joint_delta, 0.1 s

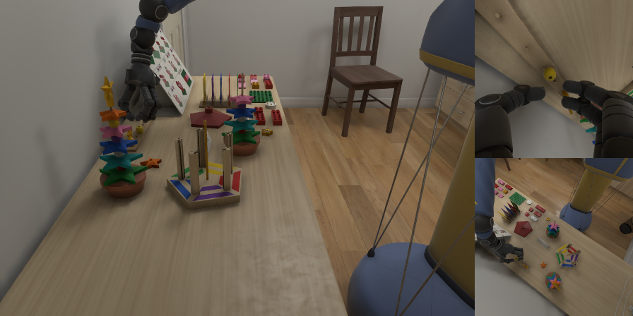R joints 93 42 -123 68 -37 28 -4, 976 -372 797, 19 42 -89, -68 71 19, 27, tips 0 -25 158, 15 24 161, -15 24 160. Torso joints 706. Camera 915 713 1245, -21 -85 -49, -97 24 0

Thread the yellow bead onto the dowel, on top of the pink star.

R497499501498502499500500t500500499i500500500m500500500
